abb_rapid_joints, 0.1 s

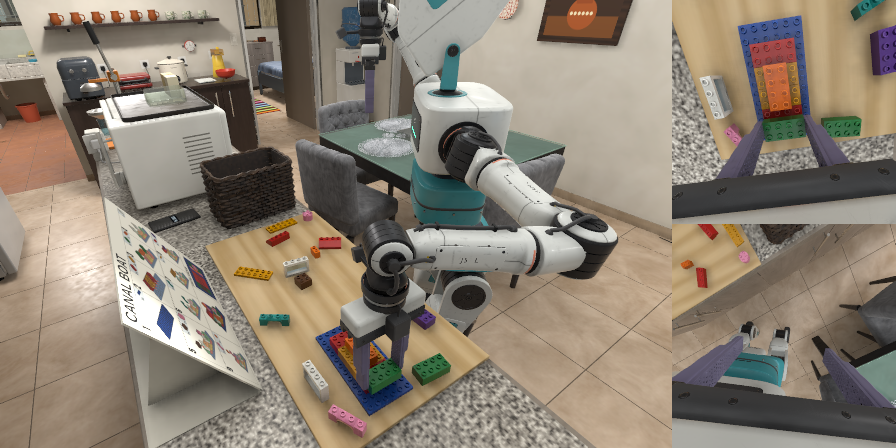R joints 150 36 -99 110 -36 100 -106, 275 -131 333, 0 0 -100, 0 -100 0, 128. L joints 104 111 -96 101 86 -98 -65, 248 612 56, 0 0 -100, -81 -58 0, 62. Torso joints 396. Base. Camera 275 1017 601, 9 -85 -52, -100 -8 -3
T_ROB_R: MoveAbsJ [150.3,36.5,-99.5,109.7,-35.6,99.5,-106.1], vmax, fine, tool0;
T_ROB_R: g_MoveTo 128.0;
T_ROB_L: MoveAbsJ [103.8,111.4,-96.0,100.6,86.3,-97.6,-65.2], vmax, fine, tool0;
T_ROB_L: g_MoveTo 62.5;
Set_torso [396.5];
Set_base [0.0,0.0,0.0];

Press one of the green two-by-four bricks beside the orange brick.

T_ROB_L: g_MoveTo 74.5;
Set_base [-0.3,0.0,0.0];
